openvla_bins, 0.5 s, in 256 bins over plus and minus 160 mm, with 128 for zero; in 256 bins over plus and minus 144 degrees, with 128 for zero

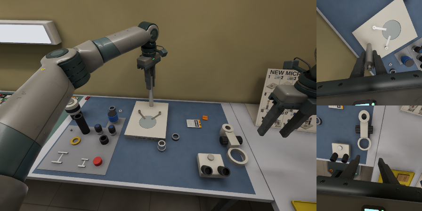R 376 86 457, 0 75 66, 100 6 -7, 60. L -41 -106 743, 0 76 66, -53 56 -64, 25. Base. Camera 580, 0 -75 -66

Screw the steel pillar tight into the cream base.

128 128 128 128 128 128 120 128 128 128 128 133 132 29 128 128 128
